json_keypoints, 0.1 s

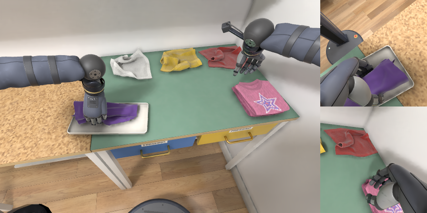R 663 -271 932, -1 8 -100, 76 -64 -6, 21, tips 15 29 124, 21 65 125, 4 65 126, -13 65 121, -28 67 110. L 471 300 854, 48 29 -83, 86 2 51, 53, tips 16 -13 125, 21 -82 126, 4 -81 125, -12 -79 121, -27 -77 109. Base. Head 5 52. Camera 125 7 1346, 61 5 -79, 9 -100 0
{"right": {"points": [664.3, -279.9, 1051.8, 647.2, -257.6, 933.4, 678.3, -283.8, 930.9], "thumb": [15.0, 28.9, 124.3], "index": [20.9, 64.6, 125.4], "middle": [4.2, 64.6, 125.6], "ring": [-12.5, 64.7, 121.3], "little": [-27.8, 66.9, 109.5]}, "left": {"points": [413.5, 265.4, 952.9, 502.7, 301.3, 872.5, 440.2, 299.6, 835.2], "thumb": [15.7, -13.4, 124.6], "index": [21.0, -81.8, 125.6], "middle": [3.9, -80.8, 125.1], "ring": [-12.1, -79.0, 121.5], "little": [-27.3, -77.0, 109.2]}, "base": [0.0, 0.0, 0.000], "head": [0.086, 0.906]}

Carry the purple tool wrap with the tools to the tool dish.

{"right": {"points": [664.2, -280.0, 1051.7, 647.2, -257.8, 933.3, 678.2, -283.9, 930.9], "thumb": [15.0, 29.0, 124.3], "middle": [4.1, 65.1, 125.4], "ring": [-12.5, 65.3, 121.3], "little": [-27.9, 66.3, 109.5]}, "left": {"points": [403.5, 264.4, 950.8, 498.7, 300.9, 881.2, 453.7, 302.4, 844.6], "thumb": [16.7, -35.1, 121.2], "index": [20.7, -68.9, 124.3], "middle": [3.7, -75.4, 124.1], "ring": [-12.0, -77.7, 121.2], "little": [-27.4, -77.6, 109.2]}}
